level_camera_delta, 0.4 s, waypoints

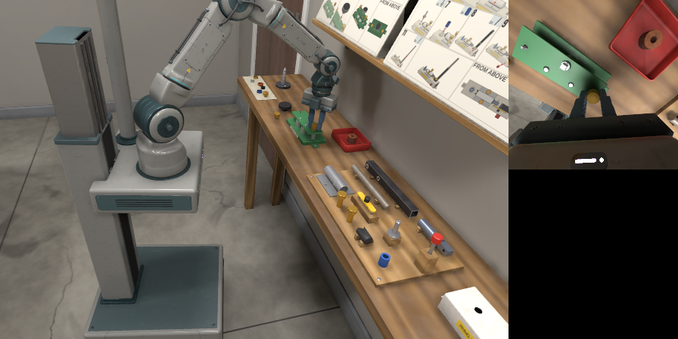R 249 610 1136, -1 100 0, 83 1 -56, 24. Base. Camera 679, 3 58 81, 100 -6 0

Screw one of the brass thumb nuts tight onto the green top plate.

R500499501500524500515 B500500500
